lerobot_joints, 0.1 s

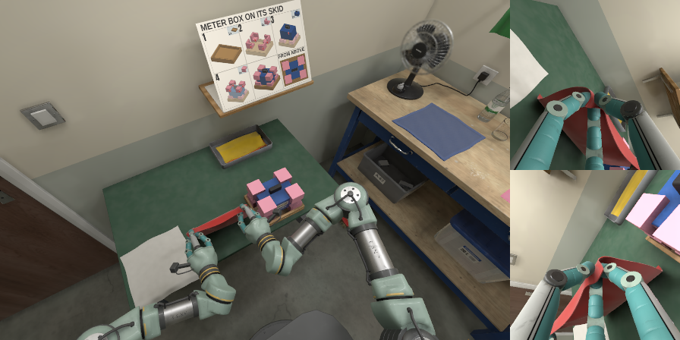R joints 94 27 -112 126 46 -117 -30, 593 -94 200, 97 0 -25, -25 -1 -97, 0, tips 0 -9 148, 5 6 148, -6 5 149. L joints 92 29 -109 127 46 -117 -34, 592 102 204, 97 0 -26, 26 0 97, 2, tips 0 7 148, 7 -6 148, -8 -7 149. Torso joints 319. Base. Camera 223 69 993, 51 -29 -81, -50 -87 0
{"right_j1.pos": 94.0, "right_j2.pos": 26.8, "right_j3.pos": -112.5, "right_j4.pos": 126.5, "right_j5.pos": 46.4, "right_j6.pos": -116.9, "right_j7.pos": -30.5, "right_grip.pos": 0, "right_thumb_x.pos": 0.0, "right_thumb_y.pos": -8.6, "right_thumb_z.pos": 148.1, "right_index_x.pos": 4.8, "right_index_y.pos": 5.7, "right_index_z.pos": 147.9, "right_middle_x.pos": -6.1, "right_middle_y.pos": 5.3, "right_middle_z.pos": 148.8, "left_j1.pos": 92.2, "left_j2.pos": 29.1, "left_j3.pos": -109.1, "left_j4.pos": 127.4, "left_j5.pos": 45.9, "left_j6.pos": -116.5, "left_j7.pos": -33.8, "left_grip.pos": 1, "left_thumb_x.pos": 0.0, "left_thumb_y.pos": 6.7, "left_thumb_z.pos": 148.4, "left_index_x.pos": 7.0, "left_index_y.pos": -6.4, "left_index_z.pos": 148.4, "left_middle_x.pos": -8.5, "left_middle_y.pos": -6.9, "left_middle_z.pos": 148.7, "t1.pos": 318.8, "forward.pos": 0.0, "left.pos": 0.0, "turn_left.pos": 0.0}

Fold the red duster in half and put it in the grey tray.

{"right_j1.pos": 96.6, "right_j2.pos": 26.9, "right_j3.pos": -112.3, "right_j4.pos": 121.7, "right_j5.pos": 42.8, "right_j6.pos": -109.7, "right_j7.pos": -34.7, "right_grip.pos": 0, "right_thumb_x.pos": 0.0, "right_thumb_y.pos": 3.5, "right_thumb_z.pos": 142.3, "right_index_x.pos": -6.6, "right_index_y.pos": -3.9, "right_index_z.pos": 140.2, "right_middle_x.pos": 7.7, "right_middle_y.pos": -4.5, "right_middle_z.pos": 140.1, "left_j1.pos": 95.2, "left_j2.pos": 28.8, "left_j3.pos": -109.2, "left_j4.pos": 122.5, "left_j5.pos": 42.8, "left_j6.pos": -109.5, "left_j7.pos": -37.8, "left_grip.pos": 0, "left_thumb_x.pos": 0.0, "left_thumb_y.pos": -5.2, "left_thumb_z.pos": 142.4, "left_index_x.pos": -5.6, "left_index_y.pos": 3.3, "left_index_z.pos": 139.7, "left_middle_x.pos": 5.0, "left_middle_y.pos": 3.0, "left_middle_z.pos": 139.8, "t1.pos": 327.3, "forward.pos": -0.1, "left.pos": -0.1, "turn_left.pos": 0.0}
